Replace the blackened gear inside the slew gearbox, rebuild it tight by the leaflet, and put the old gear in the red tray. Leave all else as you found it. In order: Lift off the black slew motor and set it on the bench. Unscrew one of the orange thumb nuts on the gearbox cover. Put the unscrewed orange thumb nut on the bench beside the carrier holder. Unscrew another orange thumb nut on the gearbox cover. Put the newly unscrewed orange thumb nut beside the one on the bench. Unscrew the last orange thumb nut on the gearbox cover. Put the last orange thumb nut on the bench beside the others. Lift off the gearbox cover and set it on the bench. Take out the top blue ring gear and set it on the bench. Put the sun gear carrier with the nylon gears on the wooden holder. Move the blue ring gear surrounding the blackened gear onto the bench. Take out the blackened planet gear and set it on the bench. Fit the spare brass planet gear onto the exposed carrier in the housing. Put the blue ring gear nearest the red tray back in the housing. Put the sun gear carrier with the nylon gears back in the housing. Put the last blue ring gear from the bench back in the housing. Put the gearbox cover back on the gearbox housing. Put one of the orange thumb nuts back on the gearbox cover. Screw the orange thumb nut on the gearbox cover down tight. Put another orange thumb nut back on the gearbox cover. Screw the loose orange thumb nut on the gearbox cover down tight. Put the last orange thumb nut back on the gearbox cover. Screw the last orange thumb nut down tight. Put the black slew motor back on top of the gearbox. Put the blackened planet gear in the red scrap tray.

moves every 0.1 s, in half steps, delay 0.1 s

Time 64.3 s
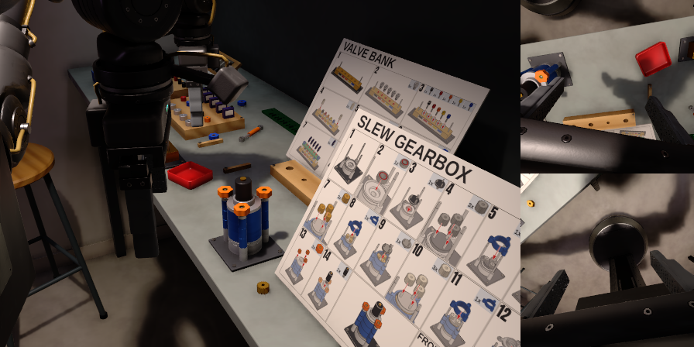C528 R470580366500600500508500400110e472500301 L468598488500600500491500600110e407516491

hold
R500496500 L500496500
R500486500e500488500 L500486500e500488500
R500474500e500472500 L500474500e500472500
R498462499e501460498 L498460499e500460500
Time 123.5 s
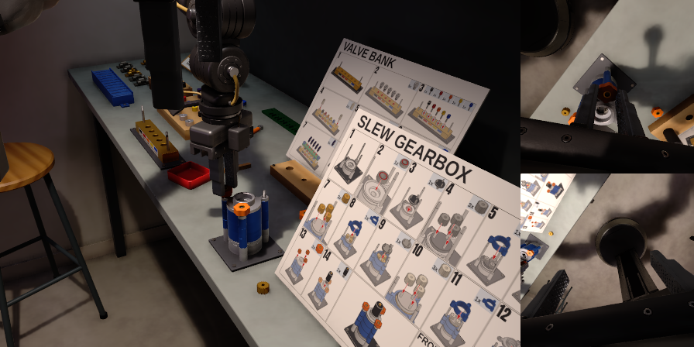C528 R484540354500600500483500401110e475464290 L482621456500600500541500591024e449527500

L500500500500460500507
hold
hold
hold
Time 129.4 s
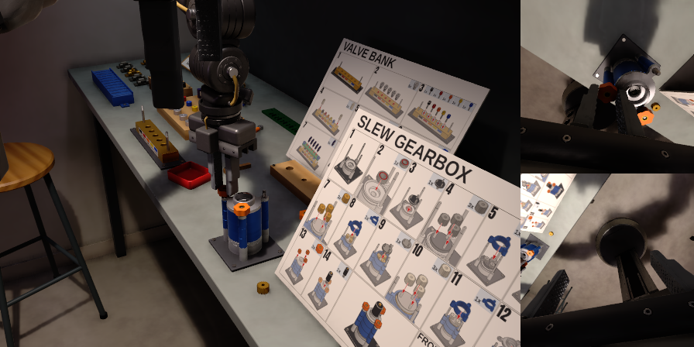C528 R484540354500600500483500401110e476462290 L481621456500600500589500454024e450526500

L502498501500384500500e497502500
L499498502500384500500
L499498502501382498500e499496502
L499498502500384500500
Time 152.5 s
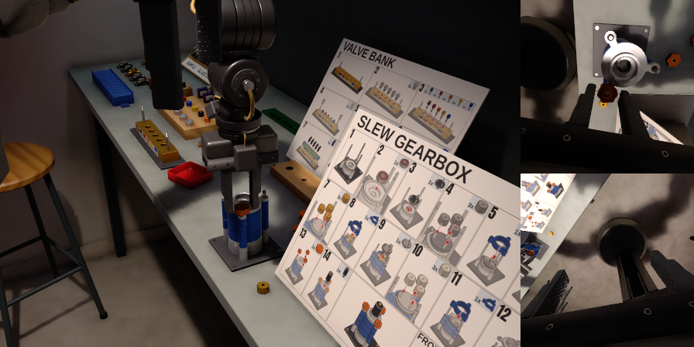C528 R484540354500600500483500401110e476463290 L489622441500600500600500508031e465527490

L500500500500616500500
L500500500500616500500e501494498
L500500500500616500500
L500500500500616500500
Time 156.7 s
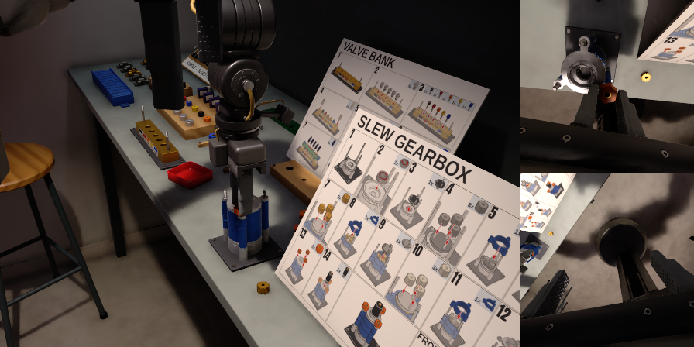C528 R484540354500600500483500401110e476463290 L489622441500600500553500415024e465526490

L498500499500384500500e500502500
L498500499500382500500
L498500499500384500500
L498500499498384499500
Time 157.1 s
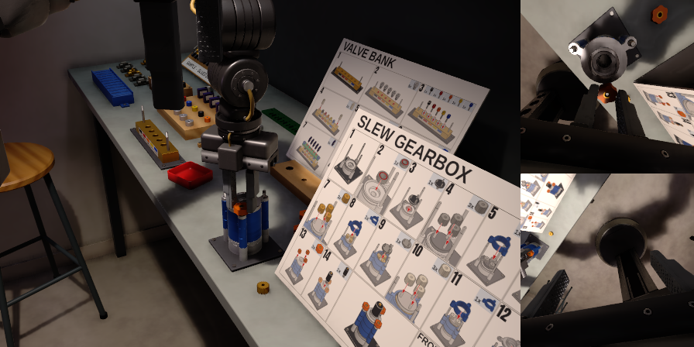C528 R484540354500600500483500401110e476463290 L489622441500600500598500482024e465526490

L498500499498384499500e496500505
L498500499498382499500
L500500500500382500500
L500500500500390500500
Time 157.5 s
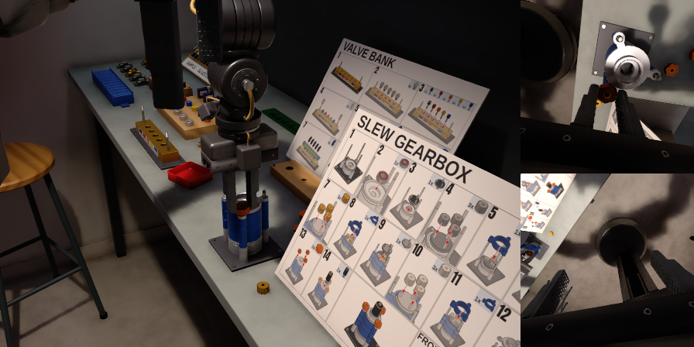C528 R484540354500600500483500401110e476463290 L489622441500600500579500561024e465527490

L500500500500402500510e500500500
L500500500500438500507
L500500500500474500500
hold
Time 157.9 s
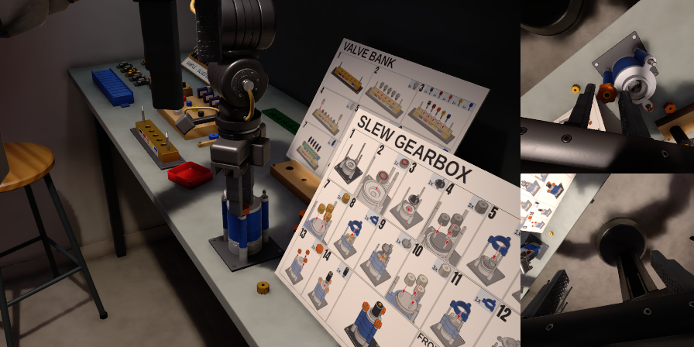C528 R484540354500600500483500401110e476463290 L489622441500600500533500594031e465527490

hold
hold
hold
L498498499500548500500
L498498499500594500500
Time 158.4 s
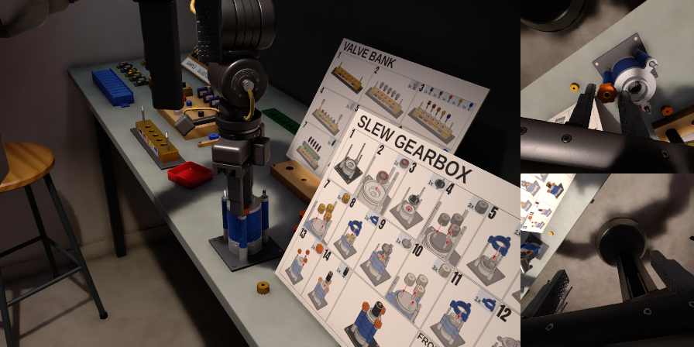C528 R484540354500600500483500401110e476463290 L489622441500600500543500590031e465527490

L500500500500616500500e501494498
L500500500500616500500
L500500500501618498500
L500500500500616500500
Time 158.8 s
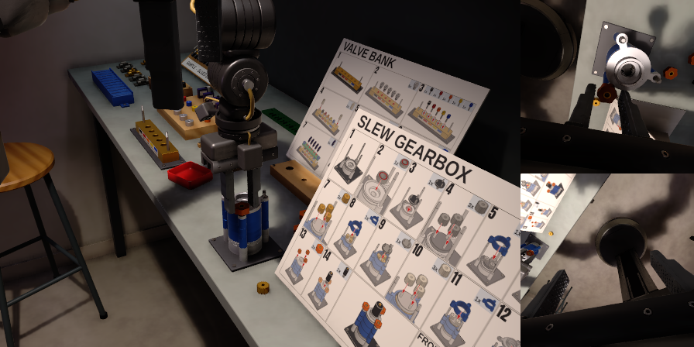C528 R484540354500600500483500401110e476463290 L489621441500600500596500529031e465527490

L500500500500616500500e500492500
L500500500500616500500
L501500498501618498500
L500500500500616500500
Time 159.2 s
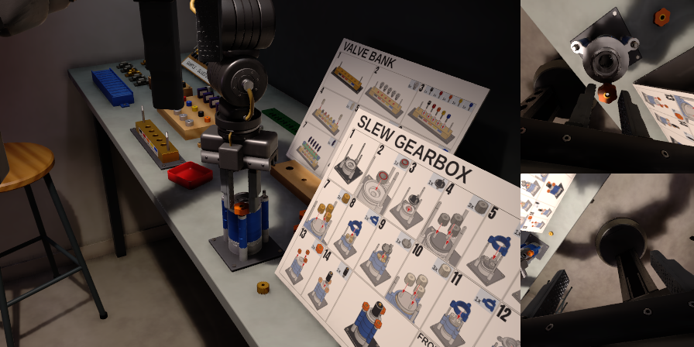C528 R484540354500600500483500401110e476463290 L489622441500600500586500448031e465526490

L498498499500616500500e500492500
L500498500500616500500
L500500500501618498500
L500500500500614500500
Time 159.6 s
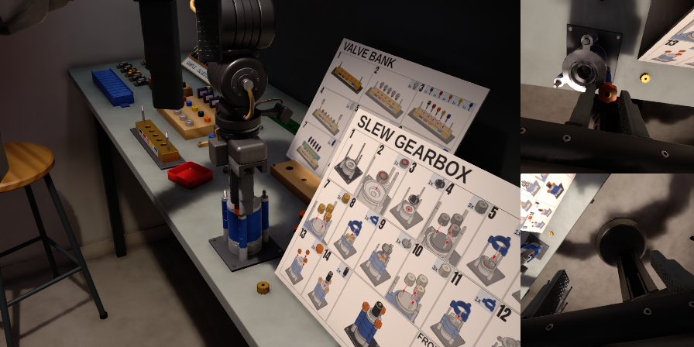C528 R484540354500600500483500401110e476463290 L489622441500600500519500402031e465525490

L498500499500614500500e500492500
L500500500500616500500
L501500498500616500500
L500500500500616500500
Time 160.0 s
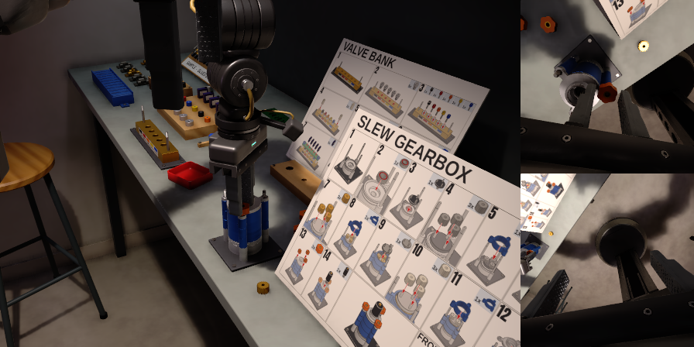C528 R484540354500600500483500401110e476463290 L489622441500600500441500419031e465524489

L500500500500618500500e500492500
L500498500500618500500
L498498499501616498500
L498500499501616498500
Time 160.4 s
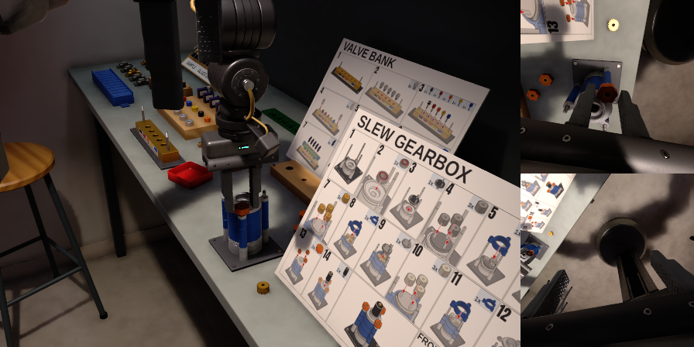C528 R484540354500600500483500401110e476463290 L489621441500600500400500490031e465524489

L500500500500618500500e501494496
L500500500502618501500
L500498500500612500500
L500498500500596500468
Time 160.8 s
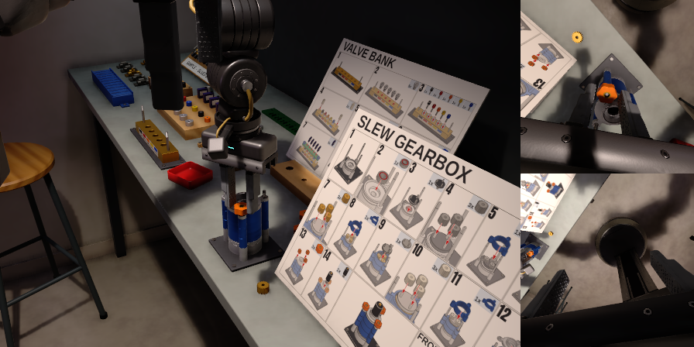C528 R484540354500600500483500401110e476463290 L489621441500600500426500567031e465523489

L500500500500560500500
hold
hold
hold
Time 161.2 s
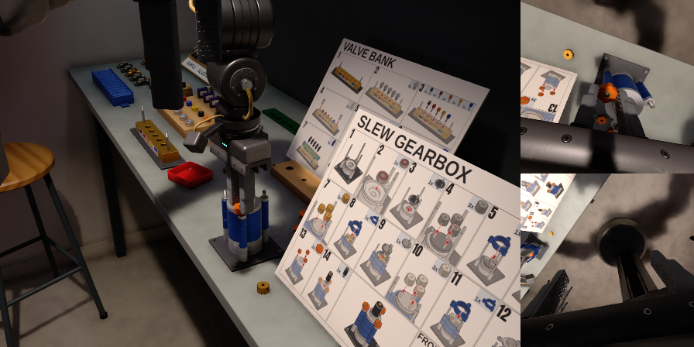C528 R484540354500600500483500401110e476463290 L489621441500600500446500584024e465523489

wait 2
L500500500500454500500e503496497
L500500500500406500500
L500500500500384500500
L500500500500382500500e500504500
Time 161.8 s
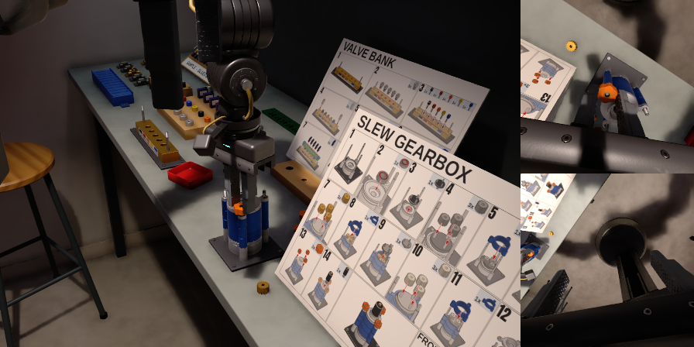C528 R484540354500600500483500401110e476463290 L489621441500600500416500555024e465523489

L500500500500384500500
L500500500500384500500
L500500500498384499500e497502503
L499500502498382499500
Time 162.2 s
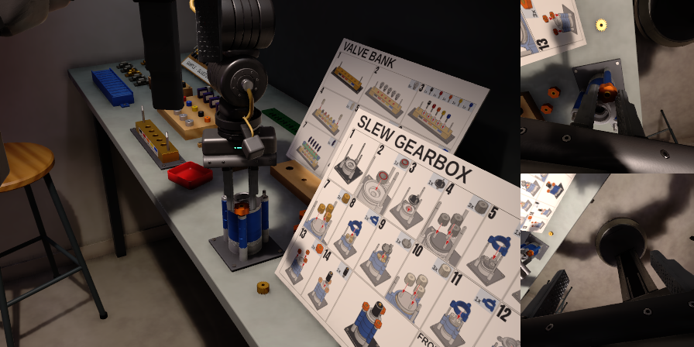C528 R484540354500600500483500401110e476463290 L489621441500600501403500475024e465524489

L499500502500382500500
L499500502500384500500e499502502
L500500500500384500500
L498500499500384500500
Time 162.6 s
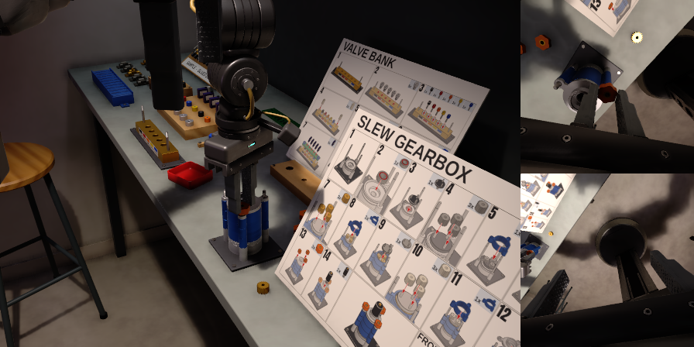C528 R484540354500600500483500401110e476463290 L489621441500600500454500411024e465524489

L498500499500384500500e501502498
L498500499500384500500
L498500499500382500500
L498500499500384500500e499504504
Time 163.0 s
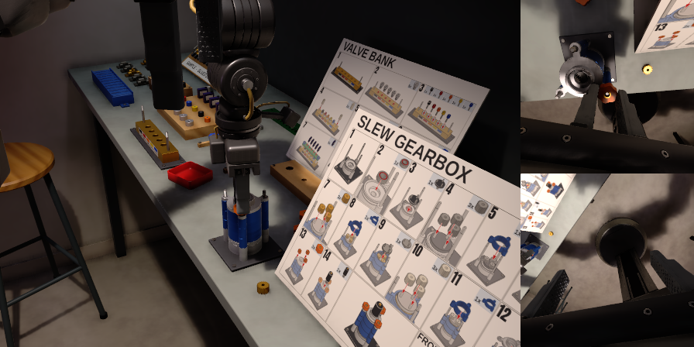C528 R484540354500600500483500401110e475463290 L489621441500600501535500406024e465525489

L498500499498384499500
L498500499498384499500
L498500499497384500500e498502499
L498500499497384500500
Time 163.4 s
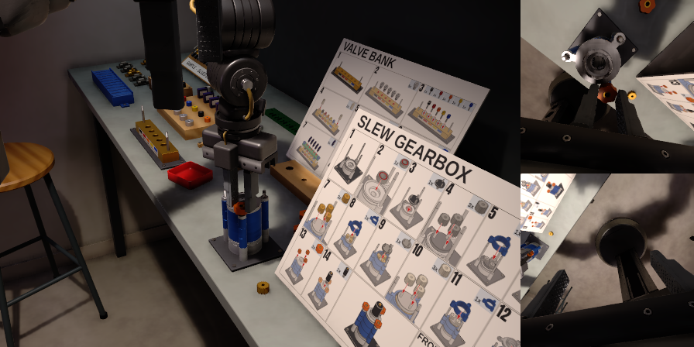C528 R484540354500600500483500401110e476463290 L489621441500600501593500463024e465526490

L498500499498384499500
L498500499500384500500
L498500499500384500500e500502500
L498500499498386499500
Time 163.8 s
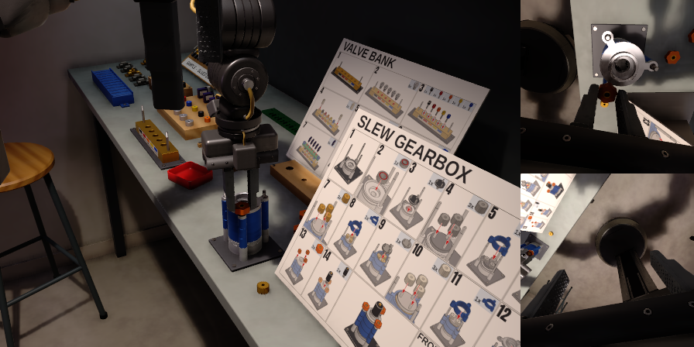C528 R484540354500600500483500401110e476463290 L489621441500600500590500544024e465527490

L498500499500390500500
L500500500500404500510e500502500
L500500500500440500507
L500500500500476500500
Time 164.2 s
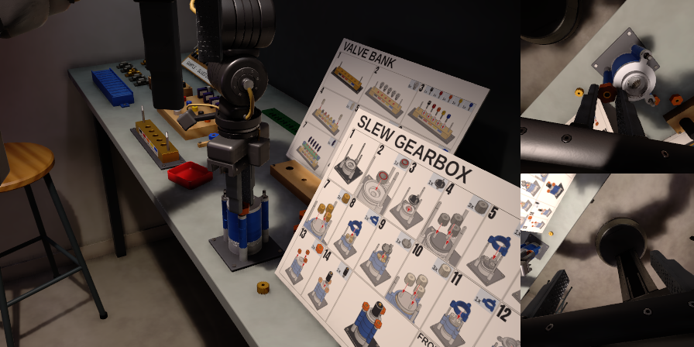C528 R484540354500600500483500401110e476463290 L489621441500600500538500593026e464527490

L500500500500494500500
hold
hold
hold
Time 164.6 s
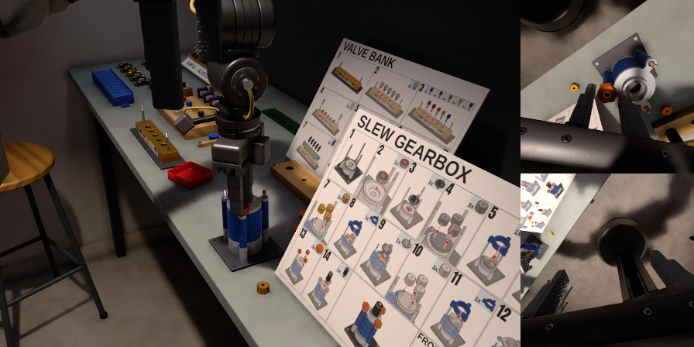C528 R484540354500600500483500401110e476463290 L489621441500600500533500594031e464527490

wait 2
L500500500500546500500
L500500500500594500500
L500500500500614500500e501494498
L500500500500616500500
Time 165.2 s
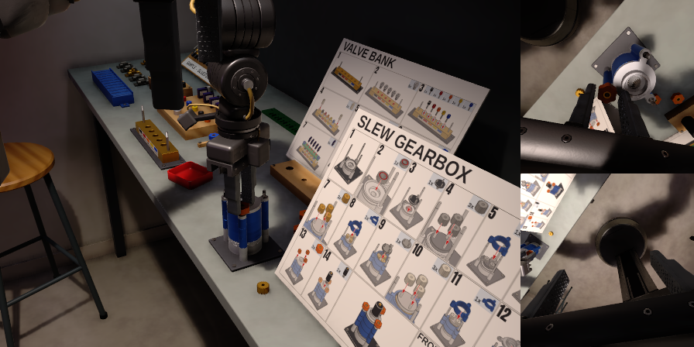C528 R484540354500600500483500401110e476463290 L489621441500600500568500573031e464527490

L500500500500618500500
L498500499500616500500e500494500
L500500500501616498500
L501500498501616498500
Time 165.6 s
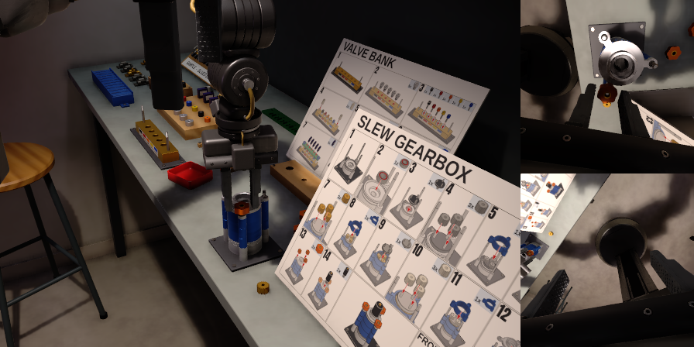C528 R484540354500600500483500401110e476463290 L489621441500600500600500498031e465526490

L500500500500618500500
L498500499500618500500e500492500
L500500500500616500500
L500500500500616500500
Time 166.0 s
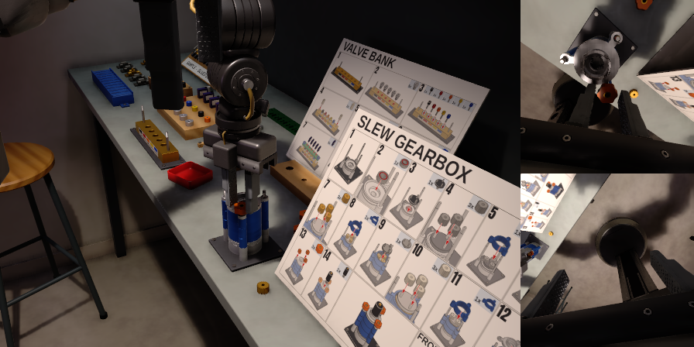C528 R484540354500600500483500401110e476463290 L489621441500600500566500424031e465525490

L500500500500616500500
L500500500501616498500e501494498
L500500500501618498500
L500498497500616500500
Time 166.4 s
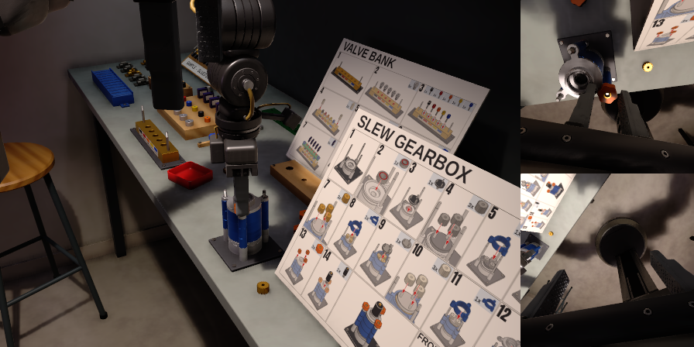C528 R484540354500600500483500401110e476463290 L489622441500600500488500401031e465525489

L498500499500616500500e501494496
L500500500500618500500
L500500500500616500500
L500498500500616500500
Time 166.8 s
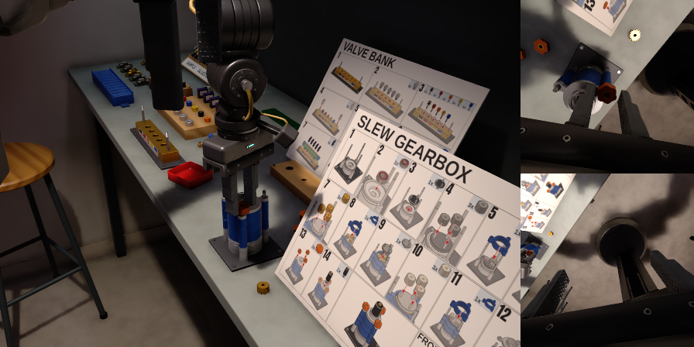C528 R484540354500600500483500401110e476463290 L489621441500600500418500442031e465524489

L500500500500616500500e501494498
L500500500500618500500
L500500500501616498500
L500500500501616498500
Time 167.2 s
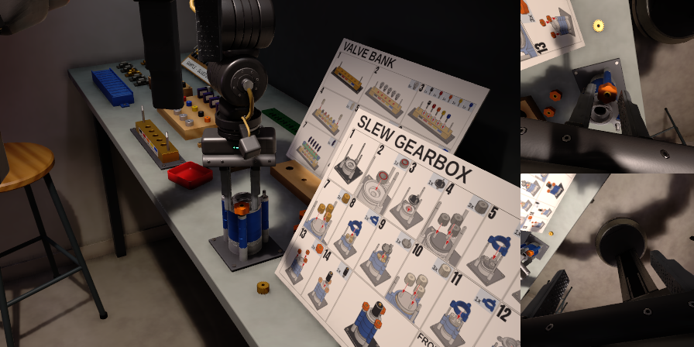C528 R484540354500600500483500401110e476463290 L489621441500600500403500523031e465523489

L500500500502608501500e505492494
L500500500502596501469
L500500500500558500500
hold
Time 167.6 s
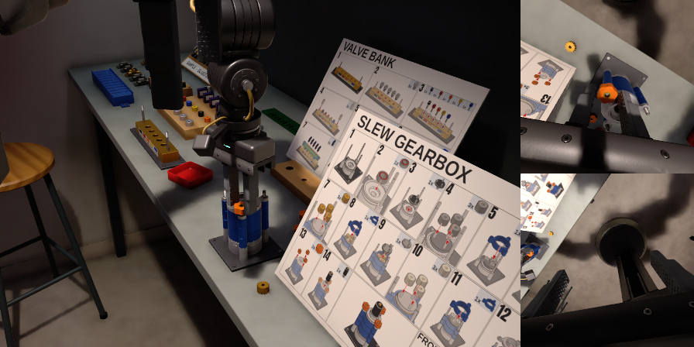C528 R484540354500600500483500401110e476463290 L489622441500600500442500581031e466522489

hold
hold
hold
hold
L500500500500454500500
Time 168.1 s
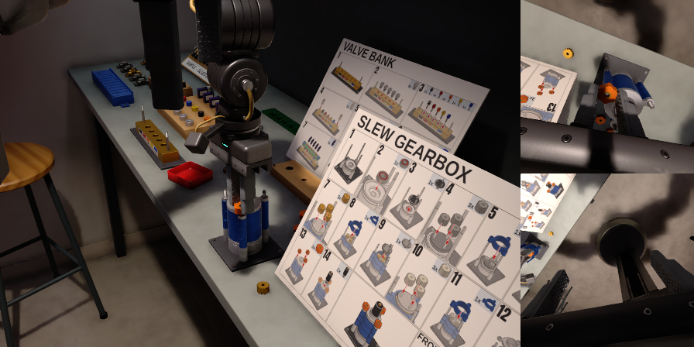C528 R484540354500600500483500401110e476463290 L489622441500600500445500583024e466522489

L500500500500406500500
L500500500500384500500e501500498
L500500500500384500500
L500500500500386500500
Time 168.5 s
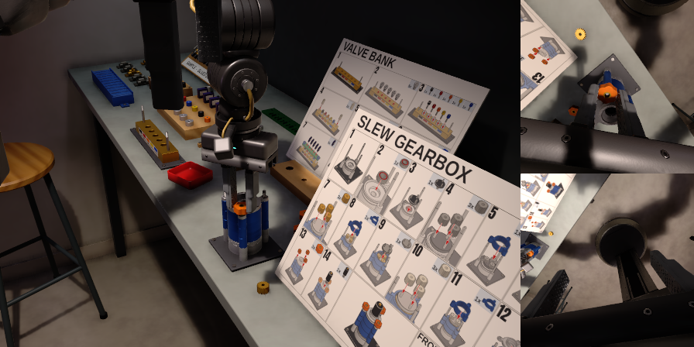C528 R484540354500600500483500401110e476463290 L489621441500600500403500524024e466523489

L500500500498384499500
L500500500498384499500e497502503
L500500500500384500500
L500500500500384500500
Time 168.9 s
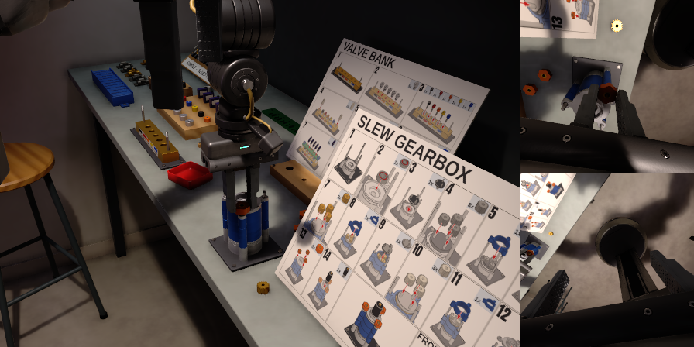C528 R484540354500600500483500401110e476463290 L489621441500600500417500445024e465524489

L500500500500384500500e499502502
L500500500500386500500
L500500500500382500500
L500500500500382500500
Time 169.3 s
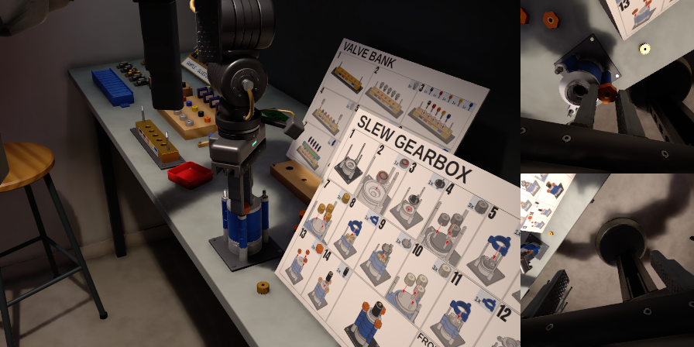C528 R484540354500600500483500401110e476463290 L489621441500600500486500401024e465525489

L500500500500384500500e500502500
L500500500500384500500
L500500500498384499500
L500500500498384499500e497498503
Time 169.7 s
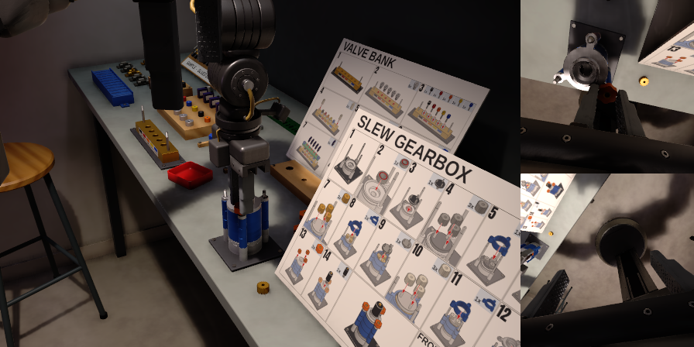C528 R484540354500600500483500401110e476463290 L489621441500600500563500422024e465526490

L500500500500382500500
L500500500500382500500
L500500500498382499500
L500500500498384499500
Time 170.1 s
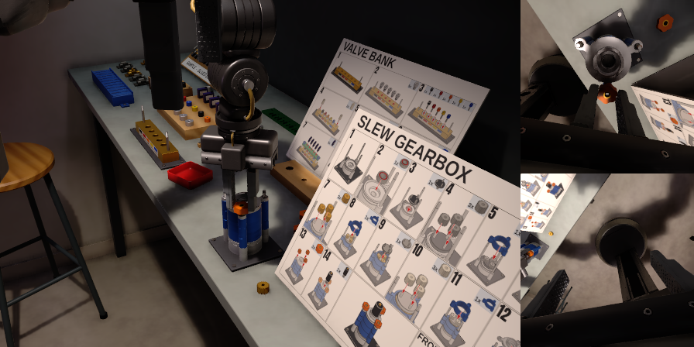C528 R484540354500600500483500401110e476463290 L489621441500600500600500495024e465526490

L500500500500384500500e499500502
L500500500500384500500
L500500500500386500500
L500500500500392500500e499504502
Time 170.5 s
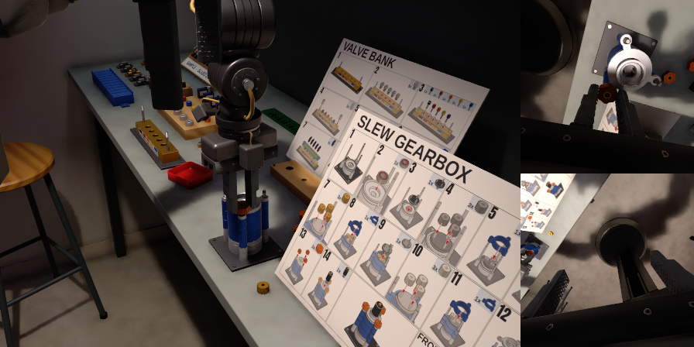C528 R484540354500600500483500401110e476463290 L489621441500600500571500571024e465527490

L500500500500406500510
L500500500500440500506
hold
hold
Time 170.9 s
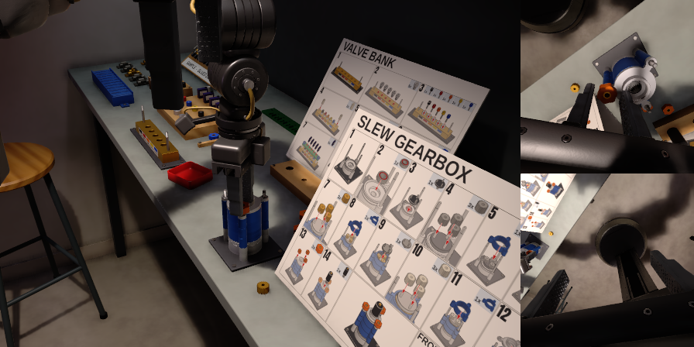C528 R484540354500600500483500401110e476463290 L489621441500600500533500594030e464528490

hold
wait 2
L498498499501546498500
L500498500501592498500e501492498
L500500500500614500500
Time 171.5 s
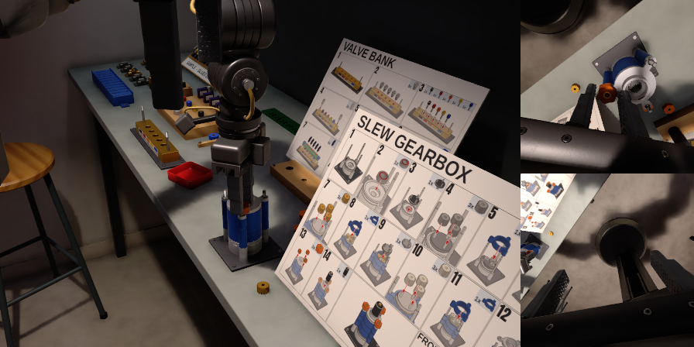C528 R484540354500600500483500401110e476463290 L489621441500600500552500585030e464527490

L500500500500616500500
L498500499500616500500e500492500
L500500500500618500500
L500500500502616501500
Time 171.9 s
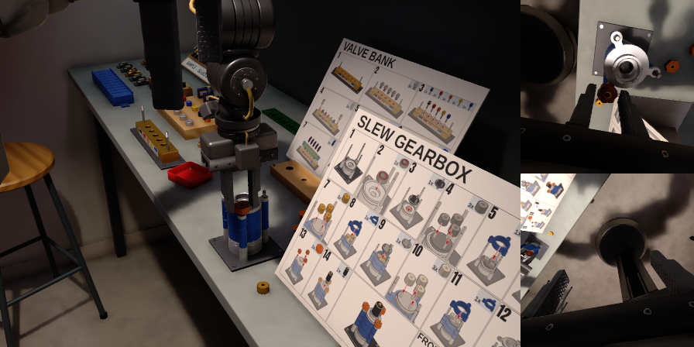C528 R484540354500600500483500401110e476463290 L489621441500600500598500518030e465526490

L500500500503614500500
L501500498501614498500e501494498
L498500499500616500500
L498500499500616500500
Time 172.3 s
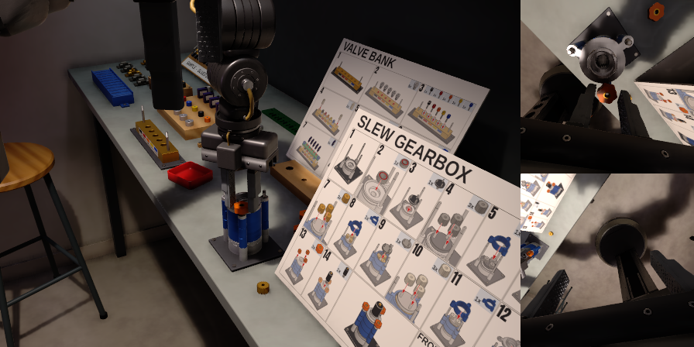C528 R484540354500600500483500401110e476463290 L489621441500600500580500440030e465526490

L500498500500614500500e499494502
L500500500500616500500
L500500500500618500500
L500500500500616500500e500496500
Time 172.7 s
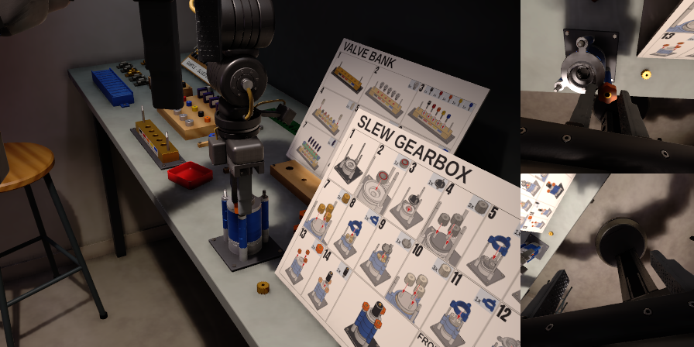C528 R484540354500600500483500401110e476463290 L489621441500600500509500400030e465525490

L500500500500616500500
L501500498500616500500
L498500499500616500500e502494494
L500498500501616498500
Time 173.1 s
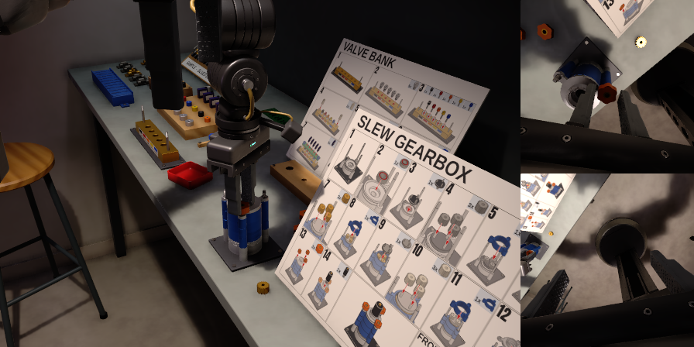C528 R484540354500600500483500401110e476463290 L489621441500600500432500427030e465524489

L500500500501618498500
L500500500500616500500
L499500502502614501500e503496497
L500500500500618500500
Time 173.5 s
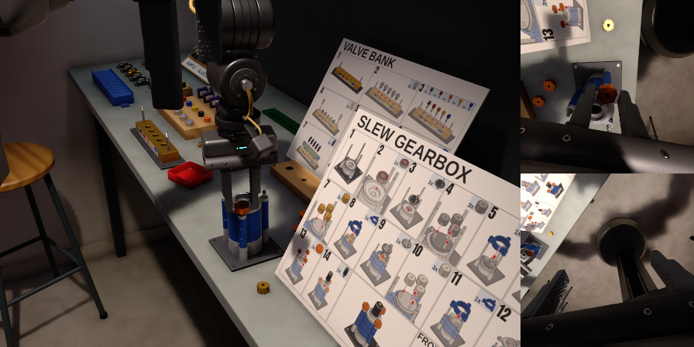C528 R484540354500600500483500401110e476463290 L489621441500600500400500501030e465524489

L500500500500614500500e501492498
L500500500500606500500
L500498500500590500469
L498500499500556500500
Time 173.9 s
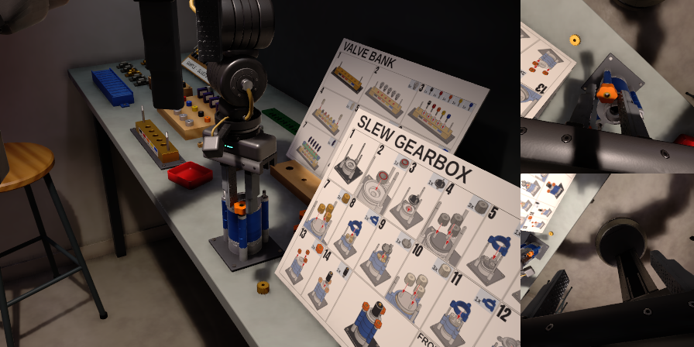C528 R484540354500600500483500401110e476463290 L489621441500600500430500572030e465523489

hold
hold
hold
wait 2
L500500500500452500500
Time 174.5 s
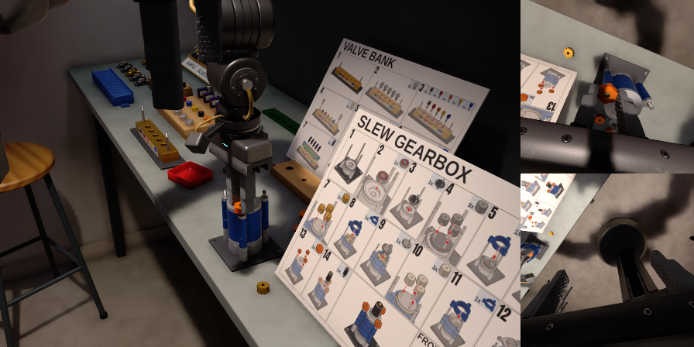C528 R484540354500600500483500401110e476463290 L489621441500600500443500582024e465523489

L500500500500406500500e500500500
L500500500500384500500
L500498500500386500500
L500498500500384500500e500502500
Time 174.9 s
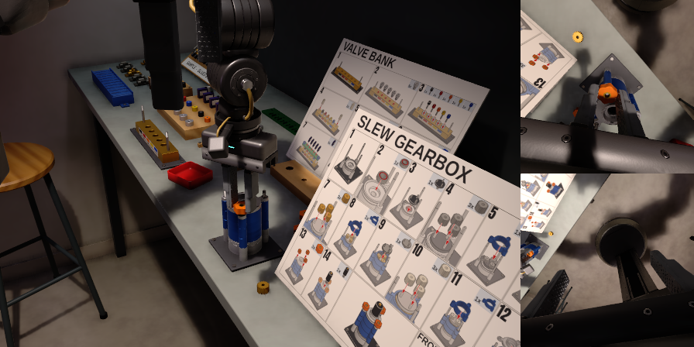C528 R484540354500600500483500401110e476463290 L489621441500600500406500533024e465523489

L500498500500382500500
L500498500500384500500
L500498500500384500500e500500500
L500498500498382499500
